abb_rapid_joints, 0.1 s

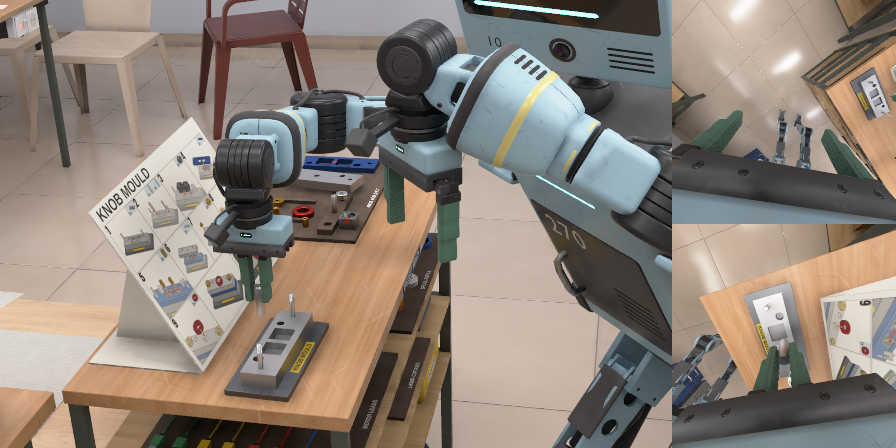R joints 121 30 -83 81 91 -99 4, 582 -173 132, -1 0 -100, 74 -68 -1, 15. L joints 149 32 -85 79 -67 115 -126, 508 200 365, 0 0 -100, 0 -100 0, 110. Torso joints 387. Base. Camera 1074 1230 920, -37 -83 -42, -90 43 -5
T_ROB_R: MoveAbsJ [120.7,30.0,-82.7,81.3,91.1,-98.8,4.2], vmax, fine, tool0;
T_ROB_R: g_MoveTo 14.7;
T_ROB_L: MoveAbsJ [149.2,32.1,-84.9,79.2,-66.7,114.8,-126.4], vmax, fine, tool0;
T_ROB_L: g_MoveTo 110.0;
Set_torso [386.6];
Set_base [0.0,0.0,0.0];

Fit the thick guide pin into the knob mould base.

T_ROB_R: MoveAbsJ [119.0,25.7,-83.7,76.3,89.1,-96.1,1.9], vmax, fine, tool0;
T_ROB_R: g_MoveTo 0.0;
T_ROB_L: MoveAbsJ [149.2,32.1,-84.9,79.2,-66.7,114.7,-126.3], vmax, fine, tool0;
Set_base [-0.1,-0.1,0.0];
